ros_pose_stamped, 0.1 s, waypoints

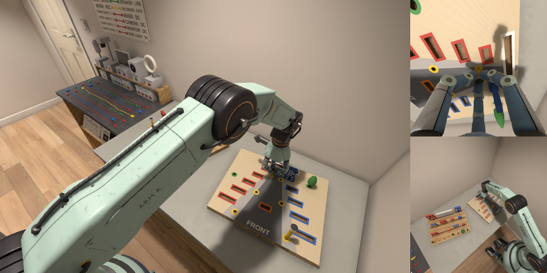R 628 -135 68, 0 -5 -100, 80 -60 3, 8, tips 0 -10 146, 10 6 146, -13 7 146. Base. Camera 99 -220 683, 57 47 -67, 62 -79 -3
pose: {position: {x: 0.6278, y: -0.1350, z: 0.0679}, orientation: {x: 0.896, y: 0.444, z: -0.009, w: 0.021}}
gripper: {position: 0.0084}
thumb: {thumb_x: 0.0000, thumb_y: -0.0104, thumb_z: 0.1463}
index: {index_x: 0.0101, index_y: 0.0058, index_z: 0.1464}
middle: {middle_x: -0.0127, middle_y: 0.0069, middle_z: 0.1462}
base: {forward: 0.0000, left: 0.0000, turn_left: 0.000}

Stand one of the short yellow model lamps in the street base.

pose: {position: {x: 0.6279, y: -0.1352, z: 0.0667}, orientation: {x: 0.896, y: 0.444, z: -0.009, w: 0.021}}
gripper: {position: 0.0350}
thumb: {thumb_x: 0.0000, thumb_y: -0.0254, thumb_z: 0.1463}
index: {index_x: 0.0228, index_y: 0.0126, index_z: 0.1463}
middle: {middle_x: -0.0242, middle_y: 0.0138, middle_z: 0.1463}
base: {forward: -0.0005, left: -0.0001, turn_left: 0.000}
